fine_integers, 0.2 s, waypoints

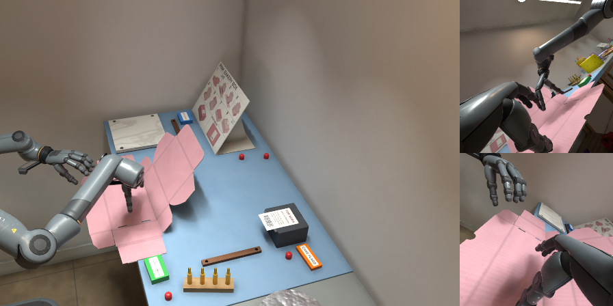R 568 -11 927, 0 0 -100, 18 98 0, 96, tips 20 -11 122, 29 106 123, 6 107 125, -18 107 121. L 411 132 941, 61 -42 -67, -55 39 -74, 73, tips 17 -2 124, 28 -91 125, 6 -92 125, -17 -92 121. Base. Camera 467 -1267 2059, 27 75 -60, 95 -31 4
56838,-1141,92711,2894,31270,37,9600,1959,-1146,12231,2910,10634,12335,560,10736,12472,-1802,10732,12102,41085,13192,94094,-11862,22816,-10022,7285,1693,-206,12370,2762,-9120,12493,560,-9162,12461,-1663,-9195,12091,0,0,0

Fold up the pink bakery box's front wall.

57618,-441,91199,1662,31316,-80,8615,1688,-471,12401,2810,9534,12435,560,9536,12472,-1702,9532,12102,40825,12621,91783,-11952,22745,-9990,7324,1702,-163,12320,2761,-9106,12477,560,-9153,12416,-1712,-9233,12092,1,0,1
